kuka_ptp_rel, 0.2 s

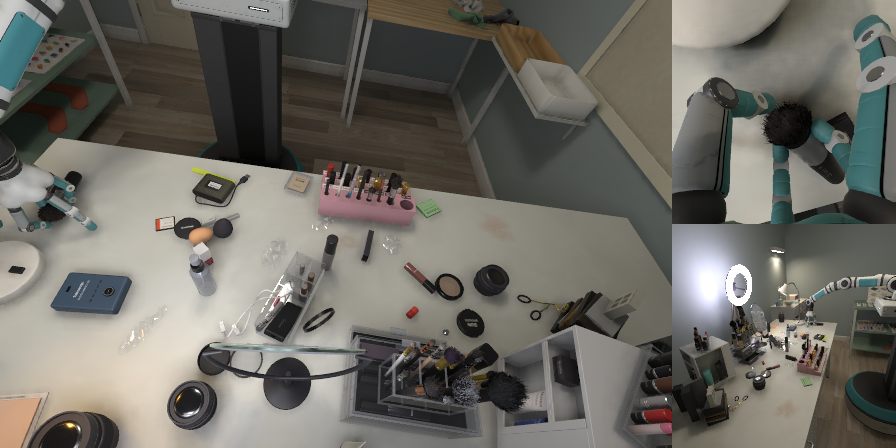R joints 18 83 39 -4 61 155, 730 -238 22, -6 -4 -100, -99 -14 7, 47, tips 0 -27 143, 90 -29 145, 23 25 145, -22 24 145, -89 -29 145. Torso joints 720. Base. Camera 1131 347 661, -60 8 -80, -5 99 14

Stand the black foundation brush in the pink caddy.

PTP_REL {A1 -0.20, A2 -2.65, A3 2.97, A4 0.00, A5 -0.32, A6 0.22}
GRIP(32.2)
SET_middle({middle_x -1.2, middle_y -0.2, middle_z -0.4})
